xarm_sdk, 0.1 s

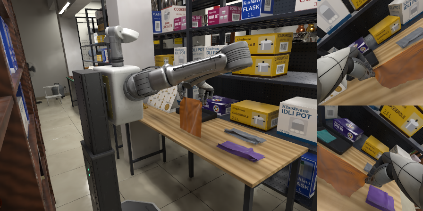R 539 -146 246, 0 5 -100, 100 -1 0, 0, tips 17 40 135, 19 53 135, 7 48 68, -11 47 60. L 546 78 242, 0 -5 -100, -100 0 0, 0, tips 17 -43 135, 18 -54 135, 7 -49 68, -11 -47 60. Base. Camera -340 -1016 597, 51 82 -28, 84 -54 -6
right.set_servo_cartesian([539.0, -146.4, 246.3, -179.7, -3.1, 89.6])
right.set_gripper_position(0)
right.move_thumb(16.7, 40.3, 135.3)
right.move_index(18.9, 53.2, 135.1)
right.move_middle(7.1, 48.3, 67.5)
right.move_ring(-10.7, 46.9, 60.4)
left.set_servo_cartesian([545.5, 78.2, 242.1, -179.8, -2.9, -90.3])
left.set_gripper_position(0)
left.move_thumb(17.2, -43.0, 135.3)
left.move_index(18.2, -53.8, 135.2)
left.move_middle(7.2, -48.6, 67.9)
left.move_ring(-10.7, -46.7, 60.4)
base.move(0.0, 0.0, 0.0)

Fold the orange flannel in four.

right.set_servo_cartesian([553.9, -146.7, 231.3, -179.8, -3.0, 89.6])
right.move_thumb(19.8, 68.2, 124.2)
right.move_index(22.5, 28.9, 123.1)
right.move_middle(7.1, 48.3, 67.4)
left.set_servo_cartesian([562.1, 79.1, 229.2, -179.8, -3.0, -90.3])
left.move_thumb(20.3, -69.8, 123.9)
left.move_index(22.8, -29.8, 123.3)
left.move_middle(7.1, -48.1, 68.3)
left.move_ring(-10.7, -46.1, 60.5)
base.move(0.2, 0.0, 0.0)
